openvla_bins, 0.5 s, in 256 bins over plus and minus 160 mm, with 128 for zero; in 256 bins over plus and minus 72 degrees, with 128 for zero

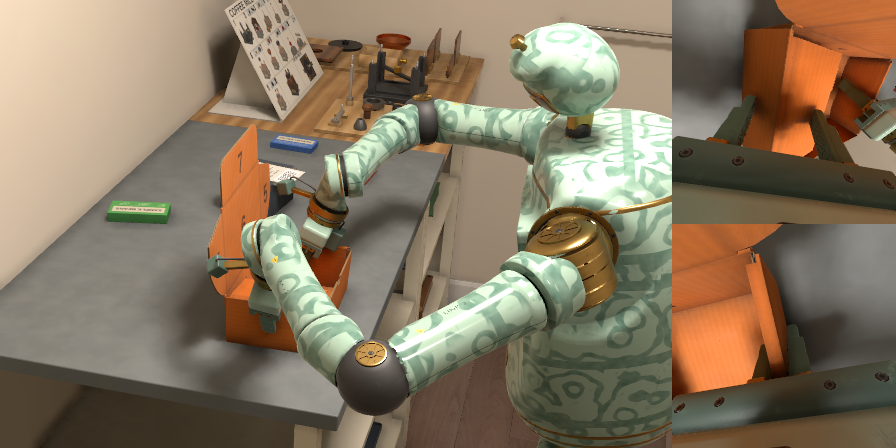R -70 85 1940, -40 79 46, 21 -41 89, 10. L -94 128 1728, -2 47 88, 26 -85 46, 64. Base. Camera 1781, 5 -90 -42

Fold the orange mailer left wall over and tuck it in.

128 128 128 128 128 128 20 123 134 138 107 116 139 147 128 128 128
